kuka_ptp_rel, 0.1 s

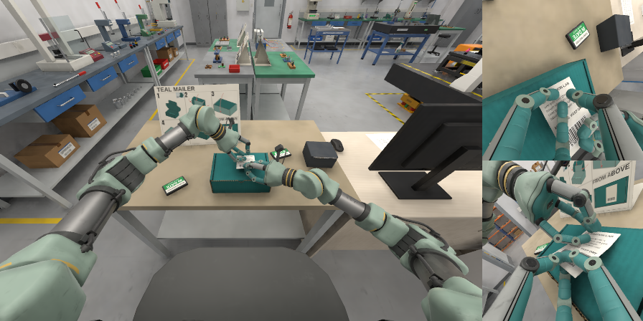R joints 37 41 -53 114 -131 30 -37, 527 -23 122, 51 82 -24, 27 -42 -87, 0, tips 0 -5 145, 7 1 146, -3 6 146. L joints 68 20 -62 78 -123 84 -52, 605 -14 113, 14 -59 -80, 18 -78 60, 14, tips 0 15 147, 13 -7 147, -13 -8 147. Torso joints 392. Base. Head 0 45. Camera 108 -1 579, 70 0 -71, 0 -100 0

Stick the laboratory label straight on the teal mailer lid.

R: GRIP(38.6)
L: PTP_REL {A1 -0.37, A2 -0.04, A3 -0.07, A4 -0.20, A5 -0.03, A6 -0.39, A7 -0.16}
